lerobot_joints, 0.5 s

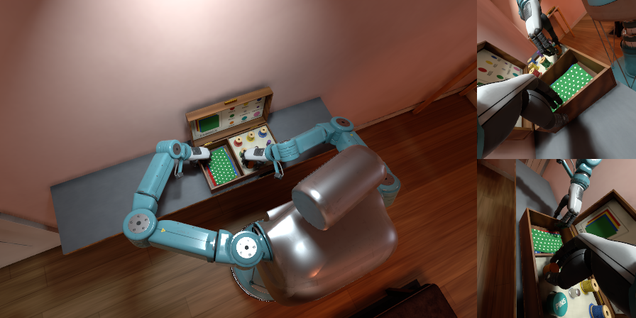R joints 74 18 -76 125 43 -84 50, 388 48 90, 0 0 -100, 68 74 0, 19, tips 16 29 124, 22 63 125, 4 63 125. L joints 94 60 -95 98 118 -59 -62, 477 234 67, 1 0 -100, -2 100 0, 23, tips 15 -28 124, 21 -66 126, 4 -66 126. Torso joints 252. Base. Camera 69 347 1136, 32 -23 -92, -40 -91 9
{"right_j1.pos": 74.2, "right_j2.pos": 18.0, "right_j3.pos": -75.9, "right_j4.pos": 124.6, "right_j5.pos": 43.1, "right_j6.pos": -84.5, "right_j7.pos": 49.9, "right_grip.pos": 20, "right_thumb_x.pos": 16.2, "right_thumb_y.pos": 29.0, "right_thumb_z.pos": 123.7, "right_index_x.pos": 21.5, "right_index_y.pos": 63.1, "right_index_z.pos": 125.0, "right_middle_x.pos": 4.2, "right_middle_y.pos": 62.9, "right_middle_z.pos": 125.3, "left_j1.pos": 94.0, "left_j2.pos": 60.0, "left_j3.pos": -94.8, "left_j4.pos": 98.1, "left_j5.pos": 118.0, "left_j6.pos": -59.1, "left_j7.pos": -62.0, "left_grip.pos": 24, "left_thumb_x.pos": 15.3, "left_thumb_y.pos": -28.0, "left_thumb_z.pos": 124.4, "left_index_x.pos": 21.0, "left_index_y.pos": -65.6, "left_index_z.pos": 125.9, "left_middle_x.pos": 3.6, "left_middle_y.pos": -65.9, "left_middle_z.pos": 125.6, "t1.pos": 251.9, "forward.pos": 0.0, "left.pos": 0.0, "turn_left.pos": 0.0}

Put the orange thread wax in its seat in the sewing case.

{"right_j1.pos": 74.1, "right_j2.pos": 18.2, "right_j3.pos": -76.0, "right_j4.pos": 124.0, "right_j5.pos": 43.1, "right_j6.pos": -83.9, "right_j7.pos": 49.4, "right_grip.pos": 5, "right_thumb_x.pos": 17.2, "right_thumb_y.pos": 38.6, "right_thumb_z.pos": 121.1, "right_index_x.pos": 20.9, "right_index_y.pos": 57.6, "right_index_z.pos": 124.0, "right_middle_x.pos": 4.2, "right_middle_y.pos": 59.9, "right_middle_z.pos": 124.4, "left_j1.pos": 94.0, "left_j2.pos": 60.0, "left_j3.pos": -94.8, "left_j4.pos": 98.1, "left_j5.pos": 118.0, "left_j6.pos": -59.1, "left_j7.pos": -62.0, "left_grip.pos": 24, "left_thumb_x.pos": 15.3, "left_thumb_y.pos": -27.2, "left_thumb_z.pos": 124.4, "left_index_x.pos": 21.0, "left_index_y.pos": -65.6, "left_index_z.pos": 126.0, "left_middle_x.pos": 3.6, "left_middle_y.pos": -66.0, "left_middle_z.pos": 125.6, "t1.pos": 251.9, "forward.pos": 0.0, "left.pos": 0.0, "turn_left.pos": 0.0}
